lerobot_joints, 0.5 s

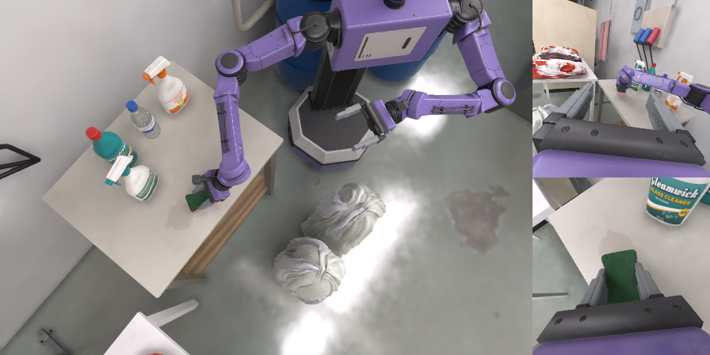R joints 77 77 105 79 16 96 48, 535 -683 72, 19 -65 -74, -96 -28 0, 48. L joints 77 17 109 109 36 27 31, 443 -213 281, 27 -96 0, -96 -27 0, 94. Torso joints 719. Camera 795 -493 1223, -25 3 -97, 13 99 0
{"right_j1.pos": 76.6, "right_j2.pos": 77.5, "right_j3.pos": 104.9, "right_j4.pos": 78.5, "right_j5.pos": 16.5, "right_j6.pos": 96.5, "right_j7.pos": 48.4, "right_grip.pos": 51, "left_j1.pos": 77.5, "left_j2.pos": 17.3, "left_j3.pos": 108.7, "left_j4.pos": 109.2, "left_j5.pos": 35.8, "left_j6.pos": 26.6, "left_j7.pos": 31.4, "left_grip.pos": 100, "t1.pos": 719.2}

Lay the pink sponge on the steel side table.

{"right_j1.pos": 79.9, "right_j2.pos": 87.5, "right_j3.pos": 99.6, "right_j4.pos": 107.8, "right_j5.pos": 5.2, "right_j6.pos": 124.1, "right_j7.pos": 58.0, "right_grip.pos": 50, "left_j1.pos": 77.4, "left_j2.pos": 17.4, "left_j3.pos": 108.8, "left_j4.pos": 109.3, "left_j5.pos": 35.6, "left_j6.pos": 26.8, "left_j7.pos": 31.4, "left_grip.pos": 100, "t1.pos": 719.2}
